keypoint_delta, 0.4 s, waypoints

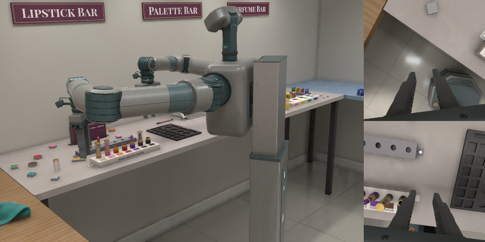R -182 471 1884, 0 100 -1, 75 1 66, 36. L -388 489 1382, 0 100 0, 10 0 99, 36. Base. Camera 622, -1 26 97, 100 3 0

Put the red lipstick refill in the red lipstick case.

R589502644501500501501500501 L484502673497500500499501499 B500500500
